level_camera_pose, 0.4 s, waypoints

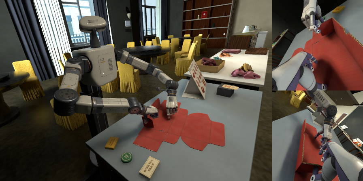R 58 536 741, 17 98 12, 78 -21 59, 27, tips 16 17 107, 16 76 108, 6 43 74, -10 40 66, -21 39 59. L 194 580 842, 1 100 -1, 24 1 97, 49, tips 15 -1 124, 15 -87 125, 6 -44 73, -9 -41 64, -21 -39 58. Base. Camera 597, -3 40 92, 100 8 0
R515634435517598512578479559027t500500500i500500500m500500500r500500500l500500500 L549645460501600499524501597049t500500500i500500500m500500500r500500500l500500500 B500500500

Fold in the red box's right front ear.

R516635448512598516559480578027m500500499 L549651462500600500525500597047t500497501i500497500r500500499
